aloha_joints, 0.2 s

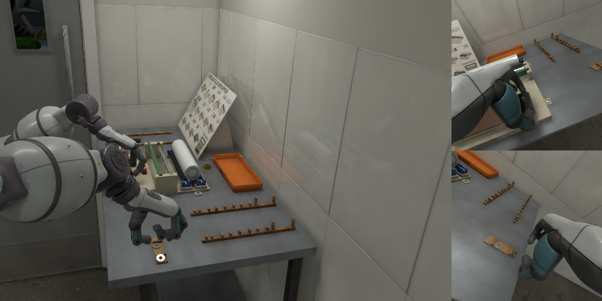R joints 84 68 -94 117 33 -53 70, 630 -308 871, 0 -1 -100, 100 1 0, 19, tips 24 31 133, 25 86 135, 9 54 93. L joints 19 14 -14 125 15 -82 29, 573 91 865, 0 -29 -96, -100 -1 0, 32, tips 23 -22 140, 23 -93 142, 9 -56 78. Torso joints 518. Base. Camera 523 -1140 1476, 28 88 -39, 96 -28 5
[0.338, 0.245, -0.248, 2.184, 0.257, -1.439, 0.513, 0.27, 0.023, -0.022, 0.140, 0.023, -0.093, 0.142, 0.009, -0.056, 0.078, 1.469, 1.184, -1.640, 2.048, 0.577, -0.933, 1.216, 0.16, 0.024, 0.031, 0.133, 0.025, 0.086, 0.135, 0.009, 0.054, 0.093, 0.518, 0.000, 0.000, 0.000]

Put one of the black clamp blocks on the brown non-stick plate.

[0.339, 0.245, -0.248, 2.185, 0.257, -1.441, 0.513, 0.27, 0.022, -0.023, 0.141, 0.023, -0.092, 0.141, 0.009, -0.056, 0.078, 1.469, 1.184, -1.640, 2.048, 0.577, -0.933, 1.216, 0.16, 0.024, 0.031, 0.133, 0.025, 0.086, 0.135, 0.009, 0.054, 0.093, 0.518, 0.000, 0.000, 0.000]
